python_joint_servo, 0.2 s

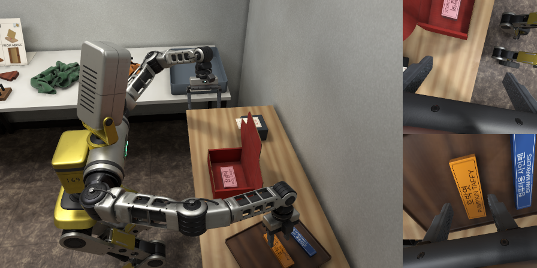R joints 99 24 -110 42 -85 86 -91, 620 -308 66, 6 -20 -98, 95 30 -1, 55. L joints 120 53 -90 94 -55 98 -41, 420 205 267, 0 -34 -94, -100 -1 0, 110. Torso joints 237. Base. Camera 297 -763 993, 9 74 -67, 99 -11 1
right.servo_j([1.727, 0.422, -1.916, 0.737, -1.476, 1.494, -1.586])
right.gripper.move(0.055)
left.servo_j([2.091, 0.923, -1.568, 1.632, -0.968, 1.708, -0.718])
left.gripper.move(0.110)
torso.move(0.237)
base.move(0.000, 0.000, 0.000)

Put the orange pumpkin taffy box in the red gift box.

right.servo_j([1.722, 0.419, -1.916, 0.734, -1.477, 1.486, -1.587])
